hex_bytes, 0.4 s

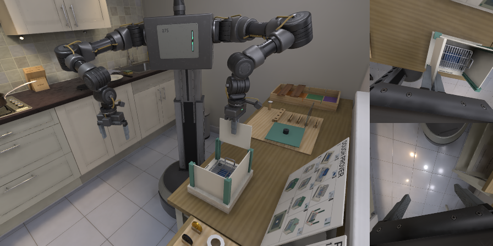R -360 477 800, 0 100 0, 98 0 -18, 110. L 193 445 743, 0 100 0, -61 0 -80, 3. Base. Camera 1413, -3 47 88, 100 6 0

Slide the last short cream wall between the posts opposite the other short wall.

800800800800800800000802806917800800800FFA800800800
